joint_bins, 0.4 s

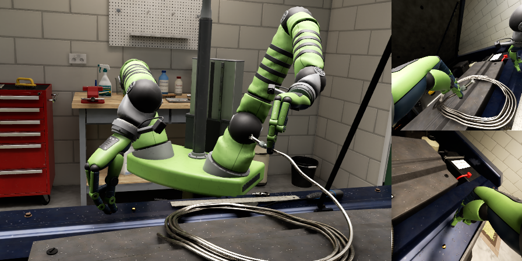R joints -39 71 1 38 -48 67 72, 744 207 26, -2 6 -100, 94 -34 -4, 0, tips 16 37 145, 15 50 144, 7 33 71. L joints 15 -11 -16 124 -86 -22 60, 545 482 166, 54 -8 -84, -84 -9 -54, 0, tips 14 -33 146, 14 -50 144, 7 -37 66. Torso joints 439. Camera 1301 707 368, -86 -47 -22, -49 87 5

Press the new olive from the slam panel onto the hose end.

125 119 131 123 131 132 117 0 128 128 128 128 128 128 127 129 127 128 128 128 128 128 128 128 1 128 128 128 128 128 128 128 128 128 128
